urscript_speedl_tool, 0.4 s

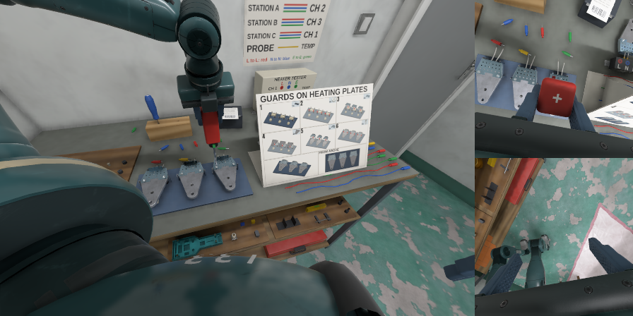R 434 337 36, 0 100 0, 87 0 -49, 110. L -73 213 381, -8 92 38, 97 -1 24, 42. Base. Head 29 43. Camera 447, 0 68 73, 100 0 0

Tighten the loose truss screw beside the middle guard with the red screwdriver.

speedl(in_tool([0.000, 0.000, 0.000, 0.00, 0.00, 0.00]), a=5) # right
rq_move(0) # right
speedl(in_tool([-0.011, 0.001, 0.034, 0.00, 0.00, 0.00]), a=5) # left
rq_move(185) # left
set_base([0.000, 0.000, 0.000])
set_head([0.00, 0.00])
